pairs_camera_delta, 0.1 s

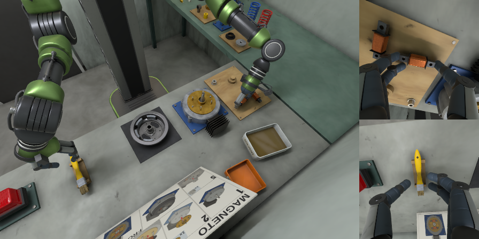R -372 131 565, -2 48 88, 83 -47 28, 34, tips 0 -26 145, 12 25 146, -12 25 146. L 277 -85 790, -1 49 87, -68 64 -37, 61, tips 0 38 145, 12 -44 147, -12 -35 146. Base. Camera 665, 1 -49 -87

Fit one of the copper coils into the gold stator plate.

R: position x=+0 y=+0 z=+0 grip=+1 thumb thumb_x=+0 thumb_y=+0 thumb_z=+0 index index_x=+0 index_y=+0 index_z=+0 middle middle_x=+0 middle_y=+0 middle_z=+0 | L: position x=-16 y=-10 z=-31 rotation rx=+0.3 ry=-0.3 rz=+1.4 grip=-14 thumb thumb_x=+0 thumb_y=-2 thumb_z=+0 index index_x=+0 index_y=+5 index_z=+0 middle middle_x=+0 middle_y=-2 middle_z=+0 | base forward=+0 left=+0 turn_left=+0.0
